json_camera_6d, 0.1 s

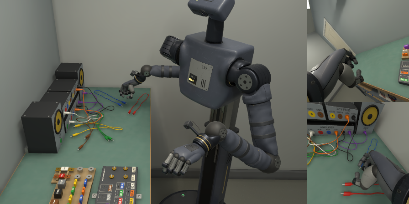R -172 -21 1787, -21 97 14, -81 -25 54, 10, tips 17 29 106, 17 64 108, 7 43 74, -10 40 66, -22 39 60. L 51 242 944, -46 89 7, 61 26 75, 9, tips 18 -30 106, 18 -65 108, 7 -43 74, -10 -40 66, -21 -39 59. Base. Camera 929, 2 -88 -48
{"right": {"position": [-0.172, -0.021, 1.787], "rotation": [-0.555, 0.006, -0.832, -0.806, -0.252, 0.536], "gripper": 0.010, "thumb": [0.017, 0.029, 0.106], "index": [0.017, 0.064, 0.108], "middle": [0.007, 0.043, 0.074], "ring": [-0.010, 0.040, 0.066], "little": [-0.022, 0.039, 0.060]}, "left": {"position": [0.051, 0.242, 0.944], "rotation": [-0.644, -0.383, 0.662, 0.611, 0.262, 0.747], "gripper": 0.009, "thumb": [0.018, -0.030, 0.106], "index": [0.018, -0.065, 0.108], "middle": [0.007, -0.043, 0.074], "ring": [-0.010, -0.040, 0.066], "little": [-0.021, -0.039, 0.059]}, "base": [0.000, 0.000, 0.000]}

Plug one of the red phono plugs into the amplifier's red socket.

{"right": {"position": [-0.127, 0.011, 1.788], "rotation": [-0.387, 0.035, -0.921, -0.905, -0.208, 0.372], "gripper": 0.010, "thumb": [0.017, 0.029, 0.106], "index": [0.017, 0.064, 0.108], "middle": [0.006, 0.044, 0.074], "ring": [-0.010, 0.040, 0.066], "little": [-0.022, 0.039, 0.060]}, "left": {"position": [0.050, 0.242, 0.944], "rotation": [-0.644, -0.384, 0.662, 0.611, 0.262, 0.747], "gripper": 0.009, "thumb": [0.018, -0.030, 0.106], "index": [0.017, -0.064, 0.107], "middle": [0.007, -0.044, 0.074], "ring": [-0.010, -0.040, 0.066], "little": [-0.021, -0.039, 0.059]}, "base": [0.000, 0.000, 0.001]}
